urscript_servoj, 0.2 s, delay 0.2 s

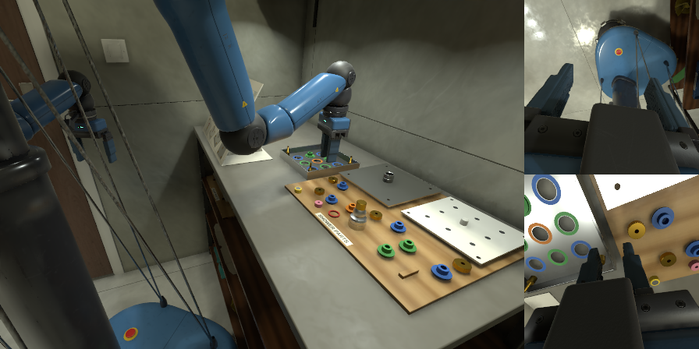R joints 32 13 100 0 -113 26, 441 -443 80, 1 0 -100, -85 -53 -1, 30. L joints 15 -30 135 0 -105 -1, 243 260 46, 0 0 -100, 25 -97 0, 94. Torso joints 743. Base. Camera -293 -485 377, 84 29 -46, 33 -94 1
servoj([0.5661, 0.2311, 1.7456, 0.0078, -1.9712, 0.4471]) # right
rq_move(174) # right
servoj([0.2657, -0.5180, 2.3492, -0.0021, -1.8338, -0.0165]) # left
rq_move(0) # left
set_torso([0.743])
set_base([0.000, 0.000, 0.0000])

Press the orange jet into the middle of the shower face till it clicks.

servoj([0.7662, 0.1184, 1.8944, -0.0043, -1.9906, 0.3316]) # right
set_base([0.000, 0.000, 0.0001])
